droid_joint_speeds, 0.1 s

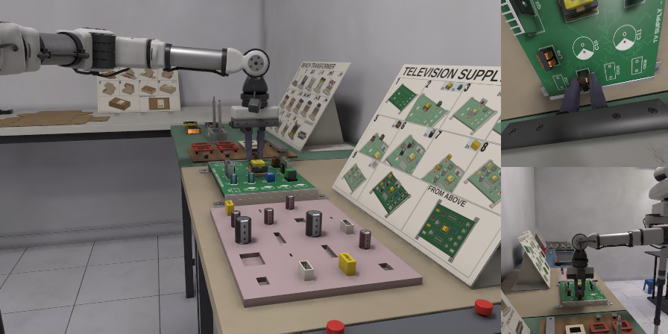R joints -82 91 95 79 88 85 81, 681 405 44, 0 0 -100, -98 -20 0, 16. Torso joints 612. Base. Camera 659 -623 279, 1 97 -25, 100 -1 0

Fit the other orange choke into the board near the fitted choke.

[-0.01, 0.00, 0.00, 0.01, 0.00, -0.01, 0.00, 0.72, -0.001, 0.000, 0.000, 0.00]
